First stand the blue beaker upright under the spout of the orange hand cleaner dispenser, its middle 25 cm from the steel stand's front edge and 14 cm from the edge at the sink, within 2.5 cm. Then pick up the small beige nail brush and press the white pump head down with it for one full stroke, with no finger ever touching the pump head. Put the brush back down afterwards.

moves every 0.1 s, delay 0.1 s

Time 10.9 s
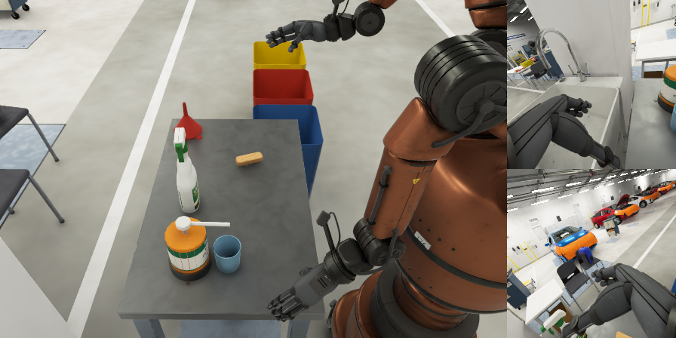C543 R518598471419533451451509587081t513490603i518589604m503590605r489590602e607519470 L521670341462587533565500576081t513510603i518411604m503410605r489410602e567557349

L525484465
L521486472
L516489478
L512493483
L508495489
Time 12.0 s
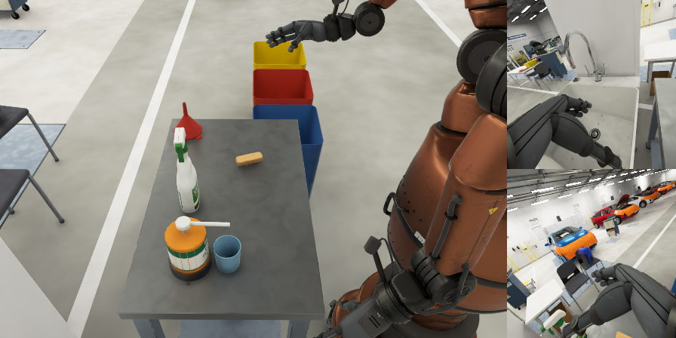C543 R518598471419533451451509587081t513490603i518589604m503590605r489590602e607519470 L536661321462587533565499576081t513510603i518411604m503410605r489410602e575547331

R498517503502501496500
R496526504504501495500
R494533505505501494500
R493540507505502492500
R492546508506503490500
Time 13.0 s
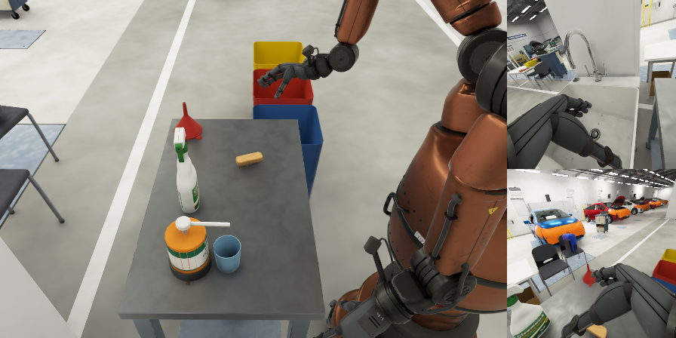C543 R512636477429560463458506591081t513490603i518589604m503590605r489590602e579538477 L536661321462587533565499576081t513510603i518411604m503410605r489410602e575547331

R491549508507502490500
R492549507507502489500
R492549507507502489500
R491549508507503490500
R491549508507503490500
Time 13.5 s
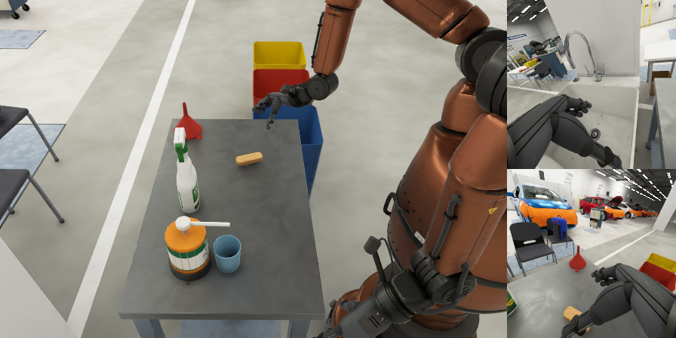C543 R507664482442577475462502593081t513490603i518589604m503590605r489590602e563557474 L536661321462587533565499576081t513510603i518411604m503410605r489410602e575547331

R492544506506502491500
R494538506506502492500
R495530504505502494500
R496523503503501495500
R497516502502500497500
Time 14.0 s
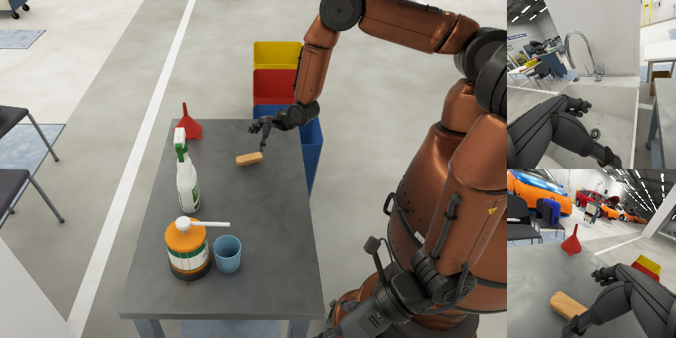C543 R503688486454588486467498594081t513490603i518589604m503590605r489590602e552576466 L536661321462587533565499576081t513510603i518411604m503410605r489410602e575547331

R498510502502501498500
R499504502
hold
hold
hold
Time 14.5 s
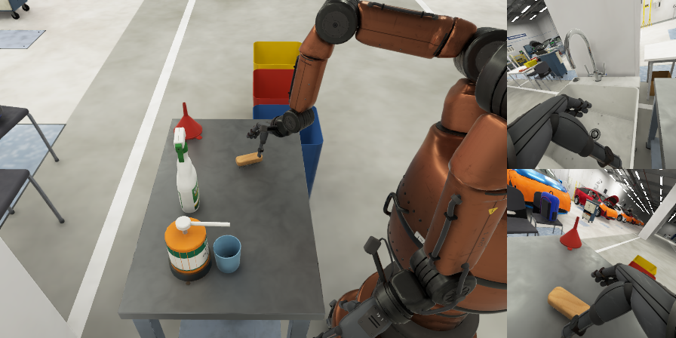C543 R502693487457590489467496594081t513490603i518589604m503590605r489590602e551580464 L536661321462587533565499576081t513510603i518411604m503410605r489410602e575547331

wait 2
Rr500499500
Ri501500500m501500500r500483501
Ri502500500r501456489
Rm502500500r502448464
Rr502466456
Rr501489468
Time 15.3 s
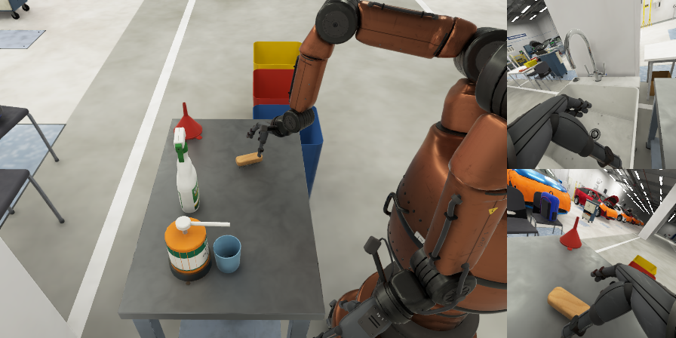C543 R502693487457590489467496594081t513490603i520589604m505590605r491537579e551580464 L536661321462587533565499576081t513510603i518411604m503410605r489410602e575547331

hold
Rr500500495
R500502499t500505501i500493501m500494500
R495510498t500512501i500485501m500488500
R490519497t500513501i500486501m500488500
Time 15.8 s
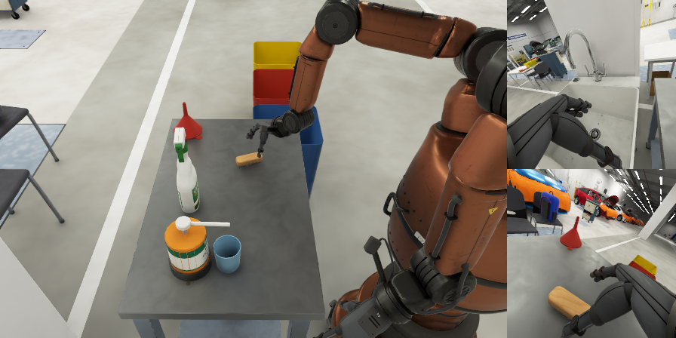C543 R502694486457590489467496594080t513493604i520584605m505586605r491534556e551581463 L536661321462587533565499576081t513510603i518411604m503410605r489410602e575547331

R488523496t500512500i500491500m500488500
R488522495t500511501m500495500r500500499
R490519496t500504500m500496500r501500500
R492515497t500513499i500494500m500494499r500500499
R496508498t502525495i499487499m500487498r500500498
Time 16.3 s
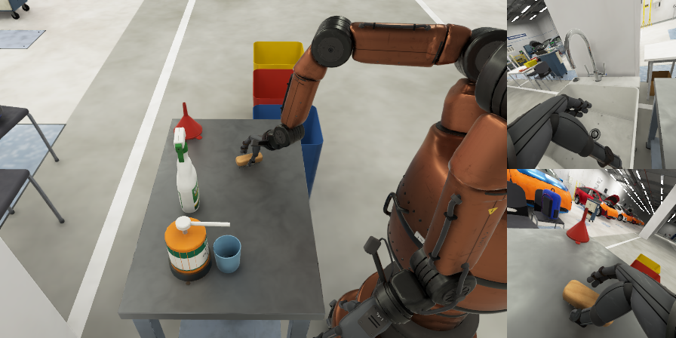C543 R496705484457590488467497594051t513509605i520572606m505573605r492534555e549593460 L536661321462587533565499576081t513510603i518411604m503410605r489410602e575547331

Rt500497500i500501500m500500501r500500501
Rt499488501m500504501r500500501
Rt499484501i501507500m500506501
Rt500493500i501502500
Rt500505500i500496500m500495500
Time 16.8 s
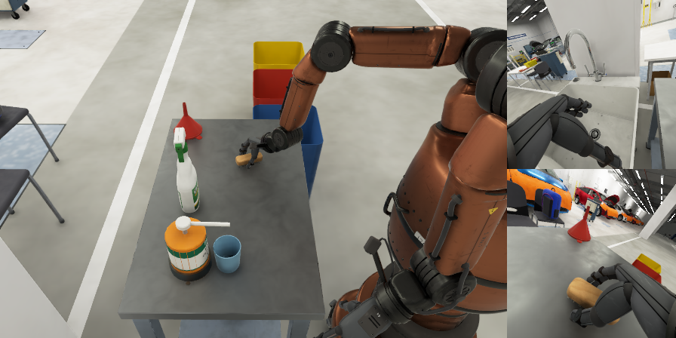C543 R495707484457590489467497594052t512507605i520572606m505571606r492534555e549596459 L536661321462587533565499576081t513510603i518411604m503410605r489410602e575547331

Rt500505500i500496500
Rt500504500i500496500m500495500
Rt500504500i500495500m500494500
Ri500495500m500494500
Rt500504500i500495500m500494500
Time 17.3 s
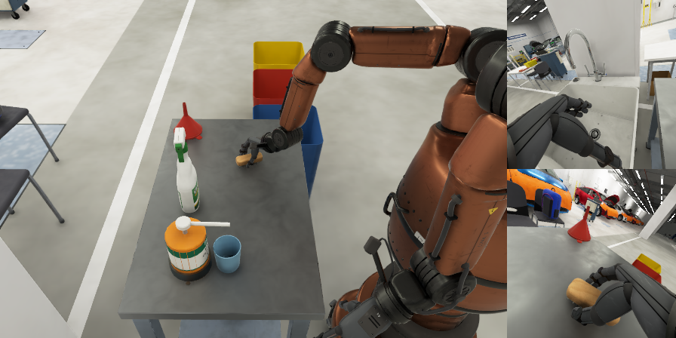C543 R495707484457590489467497594039t513513605i520565606m505564606r492534555e549596459 L536661321462587533565499576081t513510603i518411604m503410605r489410602e575547331

Rt500504500i500494500m500494500
Rt500505500i500494500m500494500
Rt500500499i500494500m500499500
Rt500507499i500497499m500496498
Rt501521495i499492497m499490496r500500498
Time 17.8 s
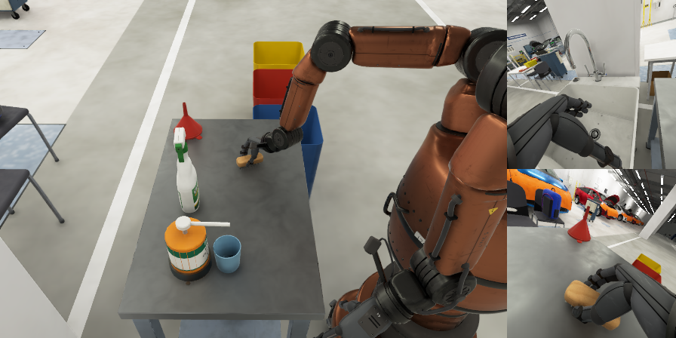C543 R495706484457590489467497594032t512513605i520558606m505559606r492534555e549596459 L536661321462587533565499576081t513510603i518411604m503410605r489410602e575547331

Rt503533490i498486496m499485494
Rt504536487i498484495m499483493r500500497
Ri498483495
Rr500500498
Rm500482492r500500498
Rr500500498
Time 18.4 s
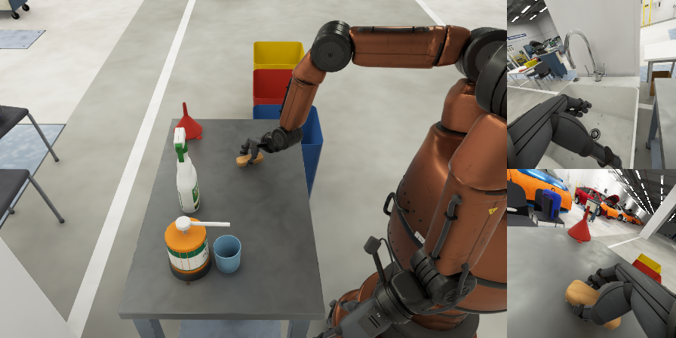C543 R495707484457590489467497594029t513517605i520558605m505558605r492534552e549596459 L536661321462587533565499576081t513510603i518411604m503410605r489410602e575547331

R500498500
R500488499r500500498
R499477495
R497471483500498500500
R496471470500496500500r500501499
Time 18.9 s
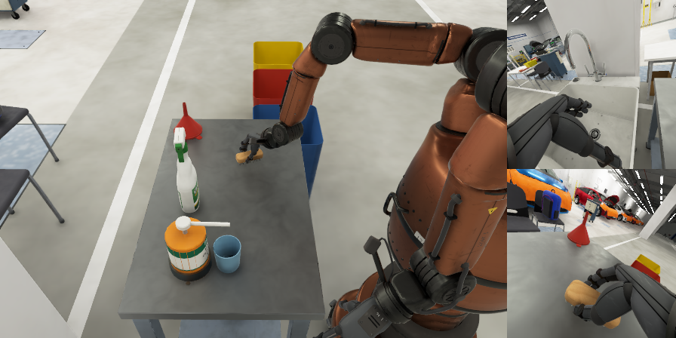C543 R495700482457590488467497594029t512517605i521558605m507558605r492534549e549591459 L536661321462587533565499576081t513510603i518411604m503410605r489410602e575547331

R494475459500495500500
R493478452500495500500
R493479449500494500500
R493479450500494500500m498482493r500501499
R492479450500495500500
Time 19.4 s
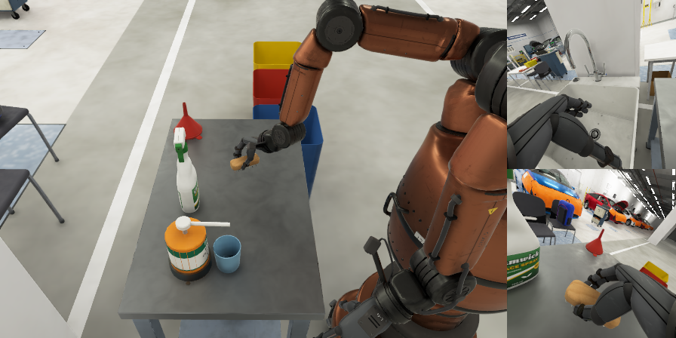C543 R491687458459590484458497591029t512517605i521558605m507558605r492535548e547577447 L536661321462587533565499576081t513510603i518411604m503410605r489410602e575547331

R492479449500495500500
R491478449500494500500
R490479451500494500500
R488479451500494500500
R485478451500494500500
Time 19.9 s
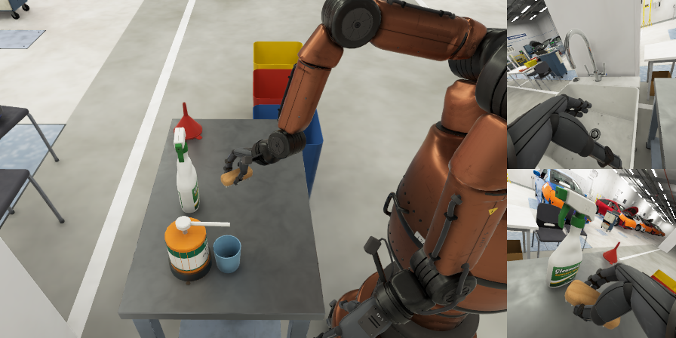C543 R486676430461590480448497586029t512517605i520558605m506558606r492536547e548568431 L536661321462587533565499576081t513510603i518411604m503410605r489410602e575547331

R482478452500494500500
R480479454500494500500
R477479456500495500500
R473480458500495500500
R469479459500494500500
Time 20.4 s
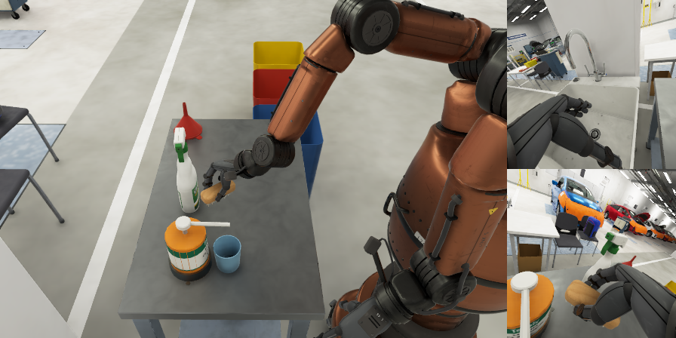C543 R475664404463590476440497580029t512517605i520558605m506558606r492536547e551565417 L536661321462587533565499576081t513510603i518411604m503410605r489410602e575547331

R468481462500494500500
R470485467500495500500
R475490473500495500500
R483499482500495501500
R490508490
